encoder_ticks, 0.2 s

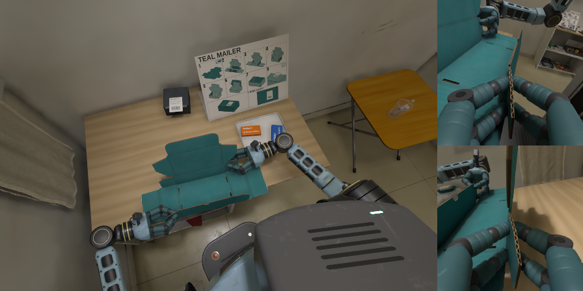R joints -10 28 -6 104 103 -70 14, 389 -99 907, 15 97 -21, 97 -19 -16, 0, tips 19 -6 129, 19 7 130, -19 5 130, -19 -7 130. L joints -12 32 4 103 107 -95 12, 321 171 910, -16 -95 -27, -97 10 23, 0, tips 18 6 130, 19 -6 130, -19 -7 130, -19 5 130. Torso joints 735. Base. Camera 152 75 1701, 38 -20 -90, -48 -87 -1
1932,2365,1981,3236,3222,1253,2208,0,19,-6,129,19,7,130,-19,5,130,-19,-7,130,1911,2417,2088,3214,3262,962,2189,0,18,6,130,19,-6,130,-19,-7,130,-19,5,130,735,0,0,2048

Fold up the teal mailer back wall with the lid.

1907,2357,1996,3259,3203,1240,1981,0,18,21,110,19,-34,94,-19,-34,93,-19,35,92,1956,2435,2048,3177,3264,954,2333,0,19,-24,110,19,34,94,-19,35,91,-19,-34,94,735,0,0,2048
